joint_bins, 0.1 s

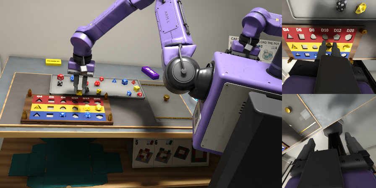R joints 120 19 86 108 86 105 -126, 357 20 1114, 0 0 -100, 0 -100 0, 94. L joints 142 18 -61 112 53 -48 -68, 261 596 939, 1 0 -100, 19 -98 1, 20. Torso joints 770. Base. Camera -661 319 1519, 86 3 -50, 15 -97 19

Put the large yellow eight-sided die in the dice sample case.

128 128 128 128 128 128 128 255 128 135 123 125 129 128 128 41 128 128 128 128
